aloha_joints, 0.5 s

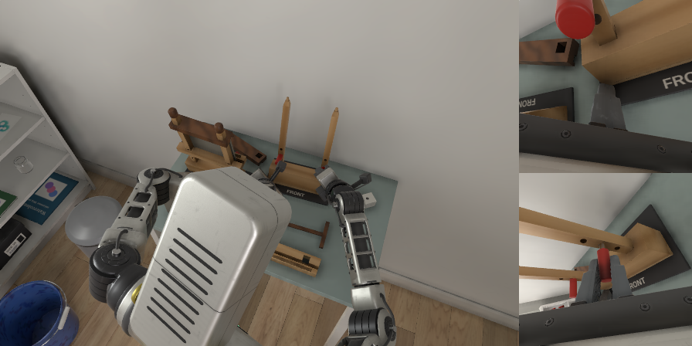R joints 56 7 -49 70 -129 47 54, 633 69 119, 56 64 -52, 6 -66 -75, 15. L joints 64 36 -82 95 -156 84 48, 568 222 24, 61 34 -72, -9 -87 -49, 0. Torso joints 326. Base. Camera 3 -173 1006, 47 36 -80, 59 -81 -1
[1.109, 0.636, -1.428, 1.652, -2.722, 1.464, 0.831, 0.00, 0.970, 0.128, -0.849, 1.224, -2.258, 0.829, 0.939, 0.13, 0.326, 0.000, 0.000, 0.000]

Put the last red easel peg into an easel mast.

[1.106, 0.634, -1.429, 1.635, -2.717, 1.450, 0.824, 0.00, 1.006, 0.079, -0.849, 1.099, -2.220, 0.790, 0.872, 0.00, 0.325, 0.000, 0.000, 0.000]
